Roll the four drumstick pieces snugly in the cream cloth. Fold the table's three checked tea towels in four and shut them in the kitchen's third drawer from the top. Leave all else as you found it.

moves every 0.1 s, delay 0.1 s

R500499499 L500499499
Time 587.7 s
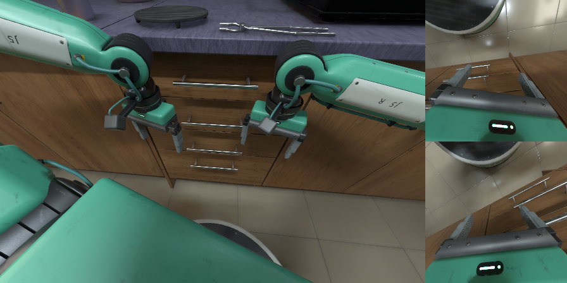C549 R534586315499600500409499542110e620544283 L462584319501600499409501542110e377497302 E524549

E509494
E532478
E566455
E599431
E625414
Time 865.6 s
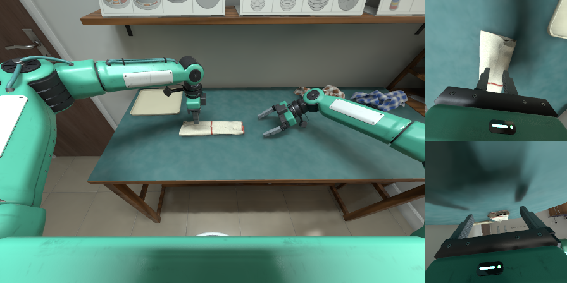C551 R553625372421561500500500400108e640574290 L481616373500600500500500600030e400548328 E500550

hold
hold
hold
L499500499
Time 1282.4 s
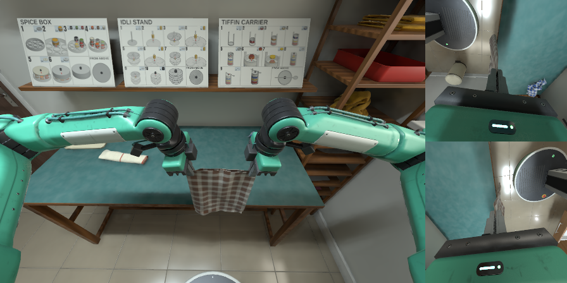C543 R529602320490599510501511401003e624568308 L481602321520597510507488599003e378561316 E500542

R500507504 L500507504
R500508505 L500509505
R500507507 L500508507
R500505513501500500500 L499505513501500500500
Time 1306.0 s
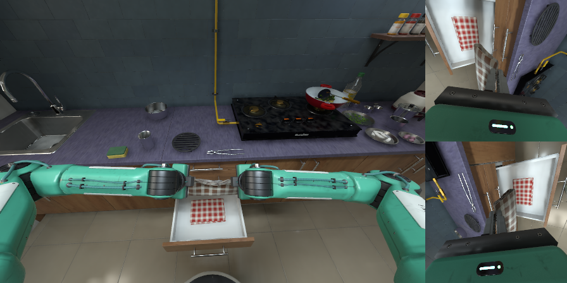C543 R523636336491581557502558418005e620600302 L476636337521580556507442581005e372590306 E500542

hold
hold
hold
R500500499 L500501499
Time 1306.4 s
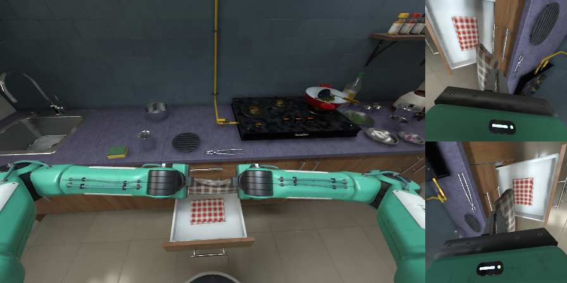C543 R523636336491581557502558418005e620600302 L476636337521580556507442581005e372590306 E500542

R500504499e500505500 L500504499e500505500
R500509499e500510500 L500508499e500509500
R500513499e500514500 L500512499e500514500
R500515499e500517500 L500516499e500517500
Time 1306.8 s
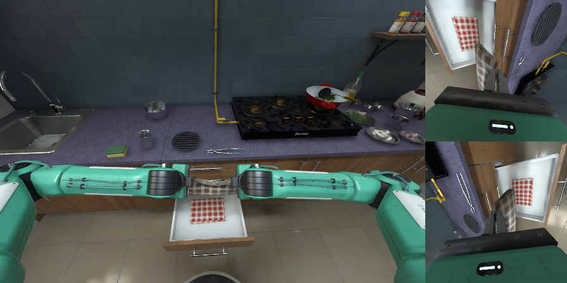C543 R523636337491581557502558418005e620600302 L476636337521580556507442581005e372590306 E500542

R500519499e500520500 L500520499e500520500
R500523499e500522499 L500523499e500522500
R500526499e500523499 L500525499e500524499
R500524498e500523499 L500524499e500524499
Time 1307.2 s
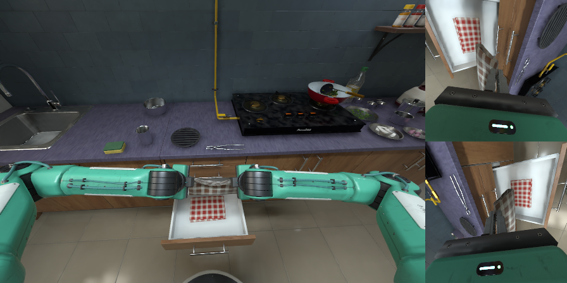C543 R523637337491581557502558418005e620600302 L476638337521580556507442581005e372591306 E500542

R500520499e500521500 L500520499e500521500
R500519499e500520500 L500518499e500520500
R500518499e500519501 L500518499e500519501
R500521499e500521500 L500521499e500522500
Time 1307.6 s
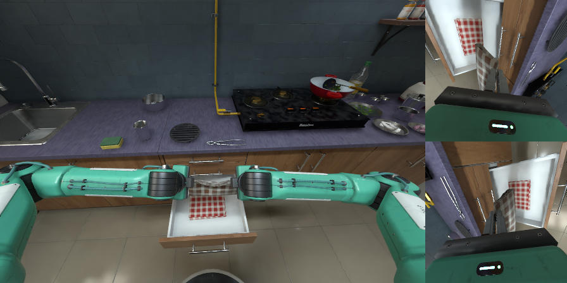C543 R523637336491581557502558418005e620600302 L476638337521580556507442581005e372591306 E500542

R500520499e500521500 L500520499e500522500
R500521499e500522500 L500521499e500522500
R500521499e500522500 L500521499e500522500
R500521499e500522500 L500521499e500522500
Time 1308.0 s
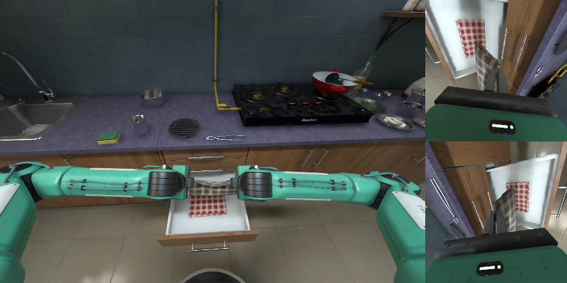C543 R523638336491581557502558418005e620600302 L476638337521580556507442581005e372591306 E500542

R500519499e500521500 L500519499e500520501
R500520499e500521500 L500520499e500521501
R500521499e500521500 L500520499e500522500
R500522499e500521500 L500522500e500522500
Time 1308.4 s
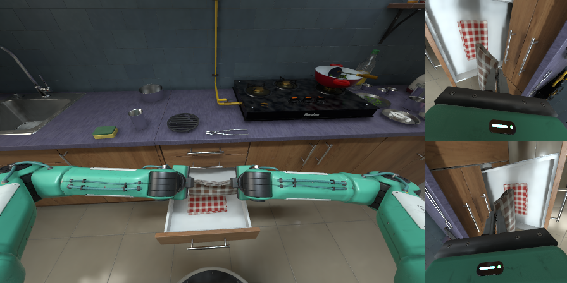C543 R523637336491581557502558418005e620600302 L476638337521580556507442581005e372591306 E500542

R500520499e500521500 L500520500e500521500
R500519499e500521500 L500519499e500521501
R500520499e500521500 L501520498e500521500
R500519499e500520500 L500520499e500521500
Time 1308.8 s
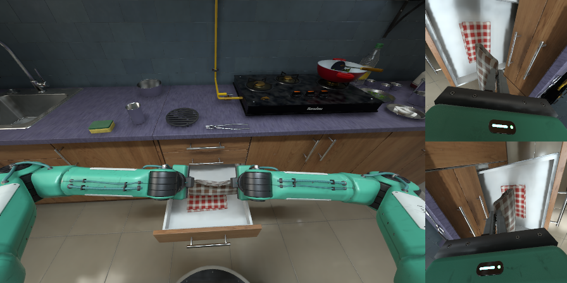C543 R523637336491581557502558418005e620600302 L476638337521580556507442581005e372591306 E500542

R500520500e500520500 L500520500e500521500
R500520500e500521500 L500520499e500521500
R500520499e500521500 L500520499e500521500
R500519499e500521500 L500519499e500520500
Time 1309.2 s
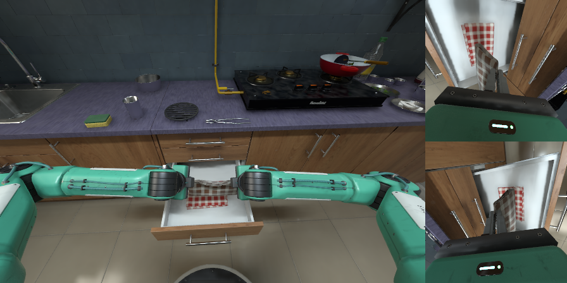C543 R523638337491581557502558418005e620600302 L476638337521580556507442581005e372591306 E500542

R500520499e500521500 L500520499e500520500
R500520499e500520500 L500520499e500521500
R500519499e500520500 L500519500e500521500
R500518499e500520500 L500518500e500520500
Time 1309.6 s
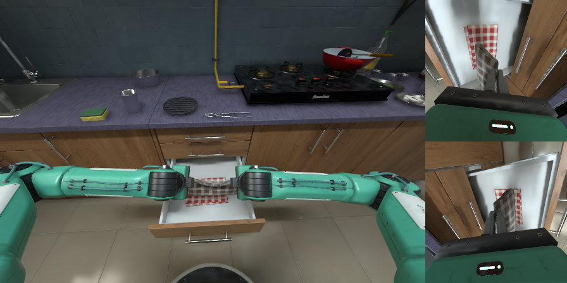C543 R523637337491581557502558418005e620600302 L476638337521580556507442581005e372591306 E500542

R500519499e500520500 L500518499e500519501
R500518499e500519501 L500518499e500519501
R500516500e500518502 L500516499e500519501
R500512500e500515501 L500512499e500516501
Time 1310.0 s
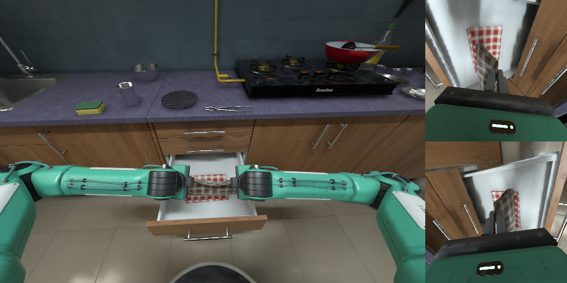C543 R523636337491581557502558418005e620600302 L476637337521580556507442581005e372590306 E500542

R500508499e500510500 L500507499e500510501
Re500505500 L500503499
hold
hold
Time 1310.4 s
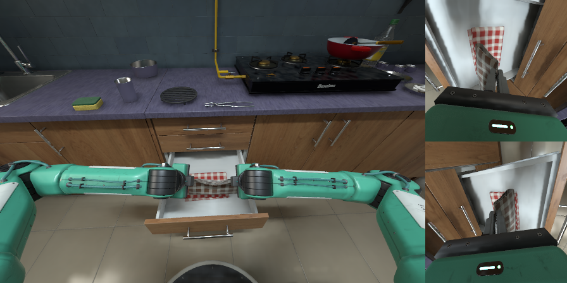C543 R523636337491581557502558418005e620600302 L476636337521580556507442581005e372590307 E500542

hold
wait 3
R496501514501499500500 L496501513501499500500
R492501528 L492501526
R490501534501498500500 L490501532501498500500
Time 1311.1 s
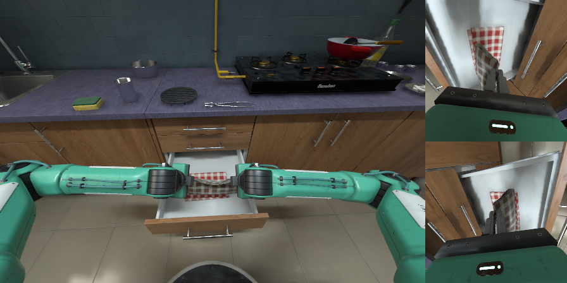C543 R522636341491581558502558419005e618599304 L475636341521580556507441581005e371589306 E500542

R491501534502498500500 L490501531502498500500
R491501534502498500500 L491501530502498500500
R491501534502498501500 L490501531
R490501533 L490500531501498500500e498494501
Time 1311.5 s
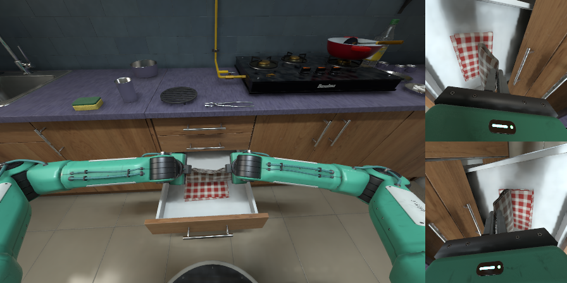C543 R518637355489580559505559420005e615598307 L471637354519579558504440580005e370588305 E500542

R490501533502498500500 L490500531502498500500e500495502
R491500534502498500500e487495511 L491501530502498500500e501497502
R492501533502498500500e488495510 L491502529
R495506525 L494505524501499500500
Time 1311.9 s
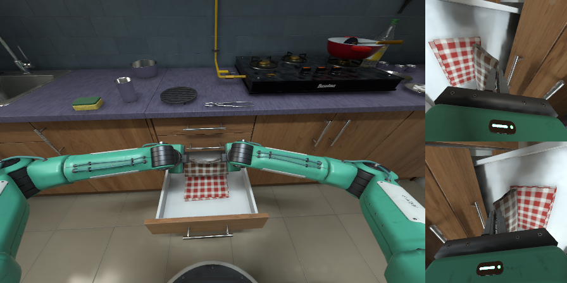C543 R514638370487579560506561421005e610597311 L467638368518578560502439579005e370586306 E500542

R497511517 L498510518
R499513514 L500513514
R500512512 L500513512
R500510505500500500500 L499511504
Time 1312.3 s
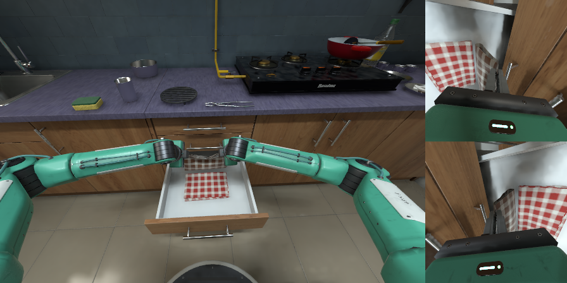C543 R513643378487579561507562422005e607598312 L466642376517578560502438579005e372588307 E500542

R500508497499500500500 L500508496
R500507492 L501506492499500500500
R501506491499500500500 L501506492
R501506488499500500500 L501506488499500499500
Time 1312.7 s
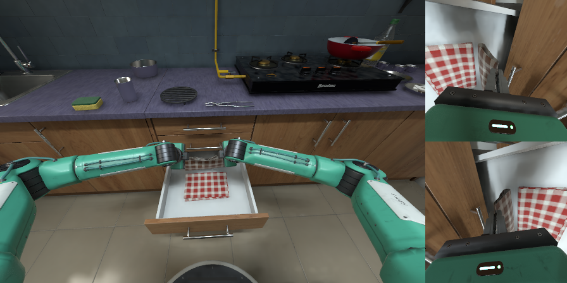C543 R513647377487579560507561421005e607600311 L466646375517578560502439579005e372590307 E500542

R501505484499500500500 L500506484499500499500
R501505482499500500500 L501505482499500500500
R502506481 L502506481498500500500
R502510481498500499500 L502509480498500500500
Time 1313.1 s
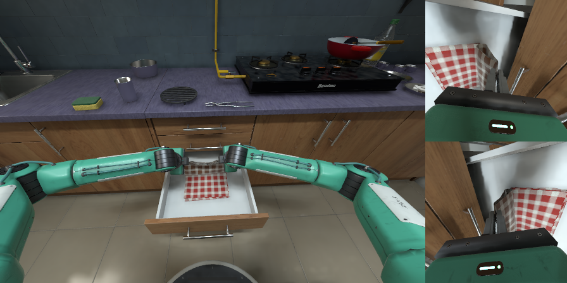C543 R513649371487580558506559420005e609602309 L467649368518579559502440580005e370592304 E500542

R502513480497500499500 L501513480498500500500
R501515479497500500500 L501515479498500500500e499506496
R501516479498500500500 L501516479498500500500e501506497
R501515482498500500500 L501515482498500500500
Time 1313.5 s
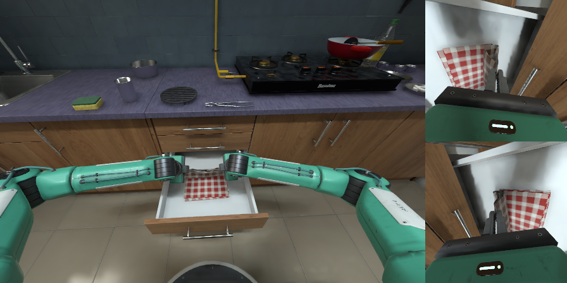C543 R514656361487582555506556418005e610606306 L467656359518581556502443582005e369594302 E500542

R501515485 L501515486498500500500
R501515488498500500500 L501515488498500500500
R501516488 L501516488498500500500
R501515488498500500500 L501515488498500500500
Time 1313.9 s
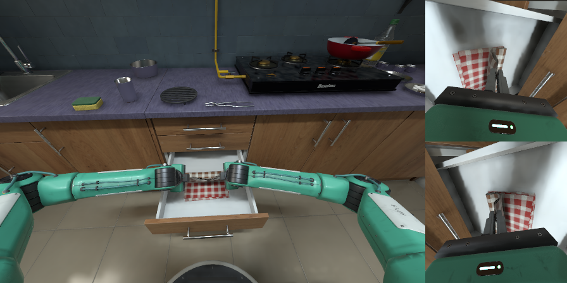C543 R514662356487584553506554416005e611609304 L467662354518583554501445584005e370598301 E500542

R501515488e501504496 L501515488
R501516489498500500500 L501516489498500500500
R501518490498500499500 L501517490498500500500
R501518491498499500500 L501518490498500500500
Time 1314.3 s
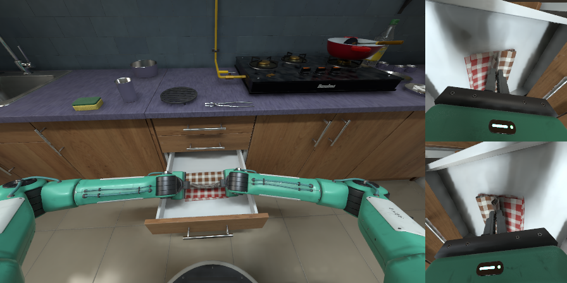C543 R514669352488585551506552415005e611612302 L468669350518584551501448585005e370602299 E500542

R501517491498499500500 L501517491498500500500
R501513492499500500500 L500513492
R500508494501500500500 L500508495501500500500
R500504497 L500504497
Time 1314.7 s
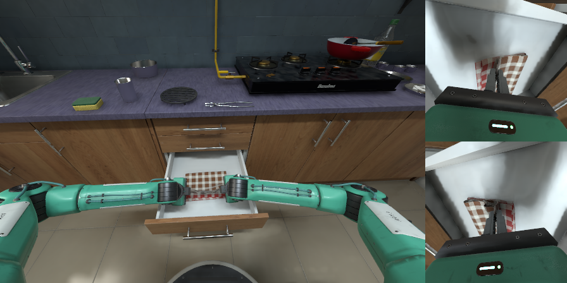C543 R514676348487586550507551414005e611615300 L468676346518585550501449586005e371605298 E500542

R500501498 L501501498501500500500
hold
hold
hold
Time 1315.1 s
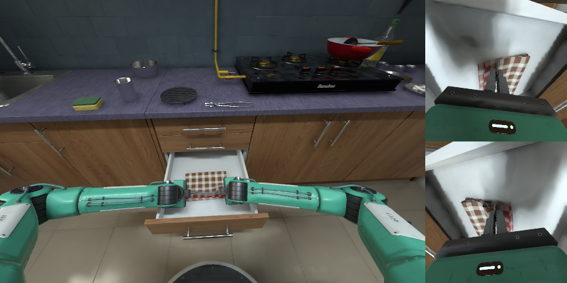C543 R514676348487585550507552415005e611615299 L468676346518584551501448586005e371605297 E500542

hold
L500498500
hold
hold
L500499500
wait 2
R500499500500500500514 L500499500500500500513
hold
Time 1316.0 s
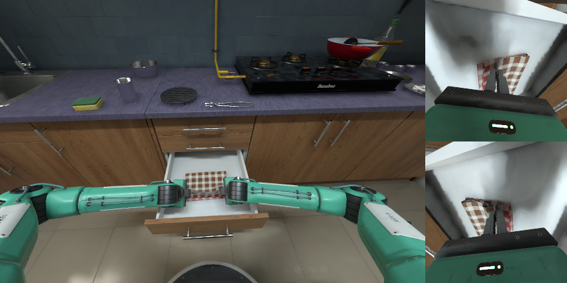C543 R514676348487585550507552415006e611615300 L468676346518584551501448586009e371605297 E500542

hold
hold
hold
R501497495 L501497495500500500503
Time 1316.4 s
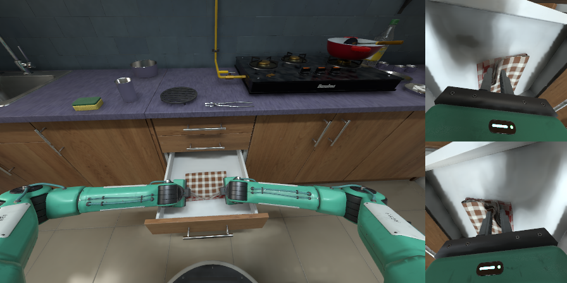C543 R514676348487585550507551415019e611615300 L468676346518584551501448586018e371605297 E500542

R501494491499500500506 L501494491499500500506
R501492489 L501492489
R501491490499500500506 L501490490499500500503
R501486491500500500500 L501485491500500500500
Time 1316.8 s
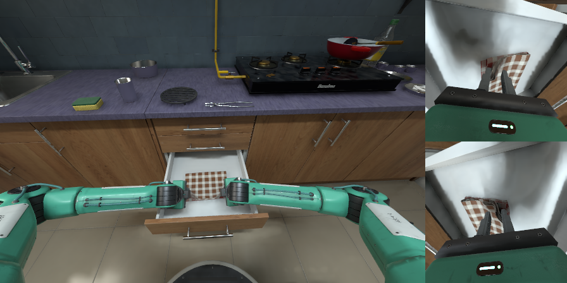C543 R515673344487586549507550414027e612615299 L468673342518585550501449586027e370605297 E500542

R500479493502500500503 L500479493502500500503e496491502
R500476494 L500477494
R500475495503500500500 L500475495503500500500
R500470499505500500500 L501470498505500500500
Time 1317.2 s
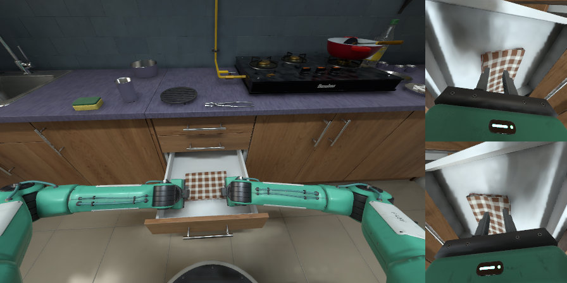C543 R515664342487585552507553415030e613612300 L468664340518584552501447585030e368601297 E500542

R500465502507500500504e502488507 L500465502507500501504
R500462503508500501500e502486508 L500462504508500501500
R500462504508500501500 L500462504508500500500
R500462504508500500500 L500462504508500500500
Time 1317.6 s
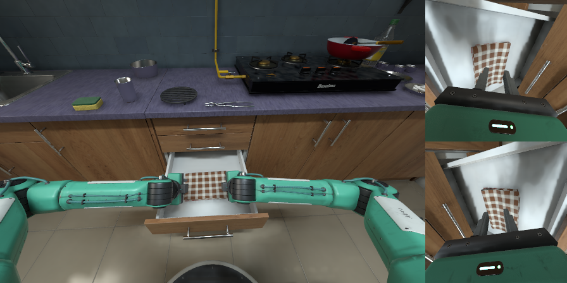C543 R515649343487578561507562422034e615607303 L468648341518578561502438579034e366596298 E500542

R499464504507500500500 L500465504507500501500
R499477502505500500500 L500477502505500501500e500490505
hold
hold
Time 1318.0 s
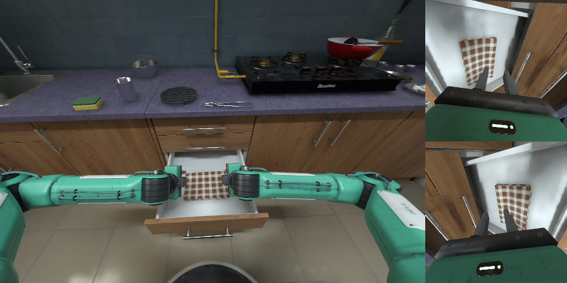C543 R514639345487574566507567426034e614604305 L468639342517573566502433574034e366593300 E500542

R500500500
L501499500
R500497499 L501497500
R500494499e500494500 L500493500e500495499
R500489499e500489499 L500489499e500490499
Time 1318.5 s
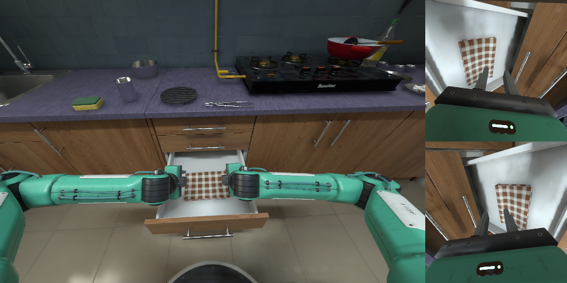C543 R514639344487574566507567426034e614603305 L468639343517573566502433574034e366592300 E500542

R500485499e500485499 L500485499e500485499
R501482500e501482500 L500482499e500482500
R501478500e500479500 L500478500e500479500
R500475499e500477501 L500475499e500477501
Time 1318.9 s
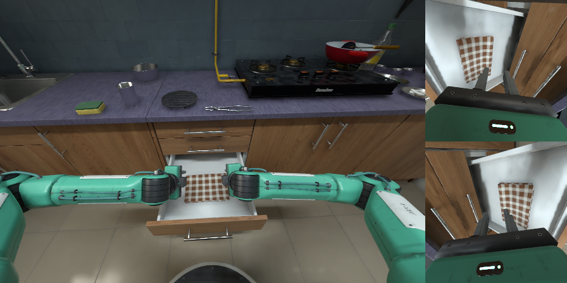C543 R515639345487574566507567426034e614603304 L468639342517573566502433574034e366592300 E500542

R500473499e500477501 L500473499e500476501
R500474499e500477501 L500474499e500477501
R500477500e500478500 L501477499e500479500
R500477499e500478500 L501477499e500478500
